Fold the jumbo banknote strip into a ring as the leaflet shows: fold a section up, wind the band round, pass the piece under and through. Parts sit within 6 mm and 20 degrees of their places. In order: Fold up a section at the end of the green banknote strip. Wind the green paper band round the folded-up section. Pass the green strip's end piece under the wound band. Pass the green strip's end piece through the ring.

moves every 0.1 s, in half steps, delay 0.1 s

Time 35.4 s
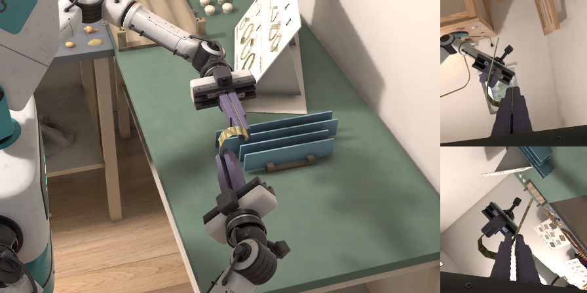C540 R507731516484500599437577490008e470770406 L516724522526501403596494526001e431702612

R506492501510502433500 L500502500496500514500
R500494500505500464500 L498504500498500516500e500506502
R498496500498500502500 L500504500498500516500
R494498499492498537500 L500504500496500514500
R492498497489498561500 L500500500497500510500
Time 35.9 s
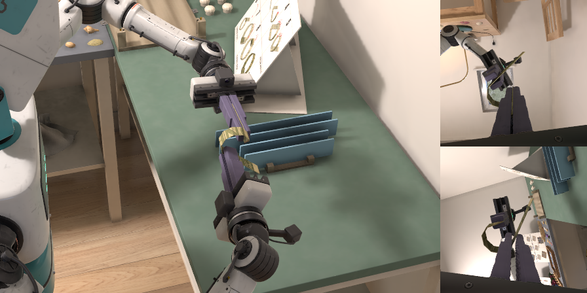C540 R507730516484501599451587492008e470770407 L516725522526501403596509526001e431703613

R492498497488498569500 L498502500499500508500
R492500499488498569500 L498500498499500508500
R496504499491500559500 L500502500498500512500
R500508498493500545500 L500504500498500514500
R504514499494500529500 L500504500496500516500
